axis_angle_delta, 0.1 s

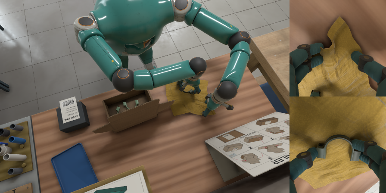R 439 166 802, -1 7 -100, -86 -51 -2, 58, tips 0 -40 145, 12 29 145, -12 41 146. L 573 215 796, -1 0 -100, 63 -77 0, 44, tips 0 30 144, 12 -30 145, -12 -31 145. Base. Camera 715 -180 1646, -33 13 -93, 33 94 1

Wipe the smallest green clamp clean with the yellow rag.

right position: -3.4 -1.2 -0.6; rotation: -0.47 0.88 0.04 0.8; gripper: 4.3; thumb: 0.0 3.5 -1.0; index: 0.0 -1.6 -0.3; middle: 0.0 -2.8 -0.6
left position: 0.2 0.2 -1.4; rotation: -0.86 -0.07 0.50 0.5; gripper: 4.7; thumb: 0.0 0.3 0.1; index: 0.0 0.0 0.1; middle: 0.0 0.0 0.1
